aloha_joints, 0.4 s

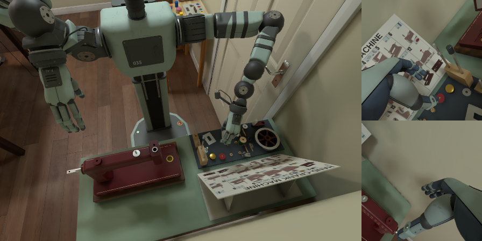R joints 161 38 65 111 78 -24 -21, 437 -184 478, 0 0 -100, 100 0 0, 81, tips 13 -10 103, 18 89 104, 3 90 105, -11 90 102. L joints 121 76 47 125 35 9 -62, 447 248 170, -2 -22 -98, -95 31 -4, 45, tips 13 -11 104, 19 -68 105, 5 -69 105, -8 -34 55. Torso joints 782. Base. Camera 750 -7 849, -52 13 -85, 24 97 0
[2.119, 1.333, 0.824, 2.176, 0.618, 0.157, -1.089, 0.56, 0.013, -0.011, 0.104, 0.019, -0.068, 0.105, 0.005, -0.069, 0.105, -0.008, -0.034, 0.055, 2.814, 0.663, 1.128, 1.930, 1.355, -0.411, -0.363, 1.00, 0.013, -0.010, 0.103, 0.018, 0.089, 0.104, 0.003, 0.090, 0.105, -0.011, 0.090, 0.102, 0.782, 0.000, 0.000, 0.000]

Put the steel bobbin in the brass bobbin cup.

[2.043, 1.402, 0.720, 1.991, 0.518, 0.057, -1.526, 0.56, 0.013, -0.010, 0.104, 0.020, -0.068, 0.105, 0.005, -0.068, 0.105, -0.008, -0.034, 0.055, 2.814, 0.663, 1.128, 1.931, 1.355, -0.411, -0.362, 1.00, 0.013, -0.010, 0.103, 0.018, 0.089, 0.104, 0.003, 0.090, 0.105, -0.011, 0.090, 0.102, 0.782, 0.000, 0.000, 0.000]
